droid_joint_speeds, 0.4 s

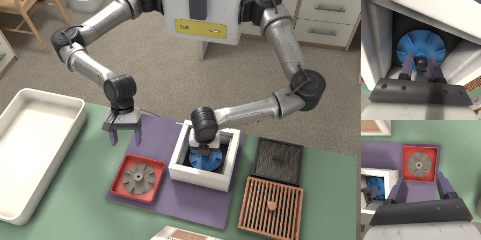R joints 92 30 -85 93 -111 77 52, 636 -97 188, 48 12 -87, 23 -97 0, 66. L joints 84 32 -89 94 -95 88 -109, 551 134 69, 0 0 -100, -14 99 0, 32. Torso joints 294. Base. Camera 1107 296 1062, -54 -23 -81, -29 95 -8

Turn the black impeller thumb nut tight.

[0.00, 0.00, 0.00, 0.00, 0.00, 0.00, 0.00, 0.30, -0.05, 0.00, 0.08, 0.00, -0.05, 0.06, 2.08, 0.65, 0.000, 0.000, 0.000, 0.000]
